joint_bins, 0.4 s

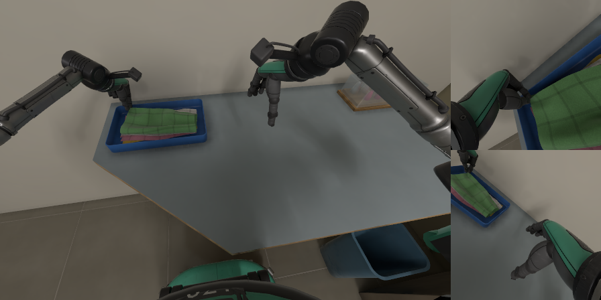R joints 53 53 -36 126 53 -88 45, 476 -160 180, -1 8 -100, 99 16 0, 96, tips 15 -12 123, 21 104 125, 4 106 125, -13 106 122, -28 104 102. L joints 70 36 -62 69 46 -61 29, 685 242 52, 0 7 -100, -100 3 0, 0, tips 10 -43 125, 17 -50 125, 6 -45 63, -10 -43 56, -22 -42 51. Torso joints 247. Base. Head -9 46. Camera 131 -12 472, 60 -10 -80, -15 -99 2

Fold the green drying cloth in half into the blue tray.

128 128 128 128 128 128 128 255 128 128 128 128 128 128 128 128 128 128 128 128 128 128 128 127 129 128 130 128 128 129 0 128 130 129 128 126 129 128 128 130 128 128 129 128 128 128 128 128 128 128 128 128
